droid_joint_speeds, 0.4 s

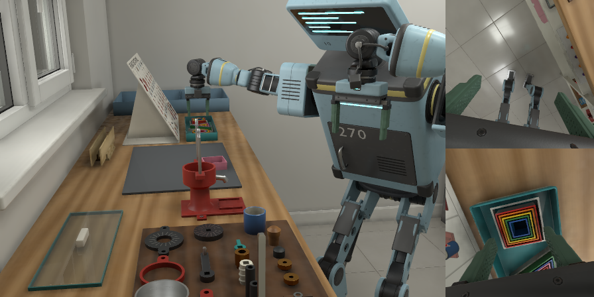R joints -51 56 102 52 75 -101 61, -31 -845 907, 1 -1 -100, -70 71 -1, 70. L joints 145 30 -85 109 115 -98 82, 421 99 1051, 0 0 -100, 0 -100 0, 110. Torso joints 346. Base. Camera 1476 542 1328, -74 -61 -28, -63 77 -2

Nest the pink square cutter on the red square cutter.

[0.16, -0.25, -0.09, 1.04, 0.13, -0.20, 0.27, 0.25, 0.00, 0.00, 0.00, 0.00, 0.00, 0.00, 0.00, 0.00, 0.000, 0.000, 0.000, 0.000]
